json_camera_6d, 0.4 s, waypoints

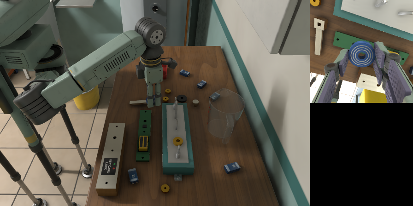R -10 -21 835, 1 73 68, 28 65 -70, 41. Base. Camera 702, -2 -73 -68
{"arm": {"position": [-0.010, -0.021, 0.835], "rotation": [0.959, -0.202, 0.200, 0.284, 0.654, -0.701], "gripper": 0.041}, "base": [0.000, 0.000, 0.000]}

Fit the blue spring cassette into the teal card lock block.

{"arm": {"position": [0.047, -0.038, 0.809], "rotation": [0.439, -0.620, 0.650, 0.898, 0.289, -0.331], "gripper": 0.031}, "base": [0.000, 0.000, 0.000]}
